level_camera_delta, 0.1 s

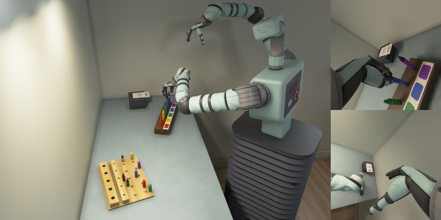R 158 439 1478, 0 100 0, -78 0 63, 81, tips 13 -10 103, 18 89 104, 3 90 105. L 1 796 1515, -10 99 -3, 84 7 -54, 4, tips 13 -31 105, 20 -46 105, 5 -49 106. Base. Camera 934, -1 51 86, 100 2 0

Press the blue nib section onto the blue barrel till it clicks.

R500500500 L500506500500500500496t500495499i500503499m500504498 B500500500
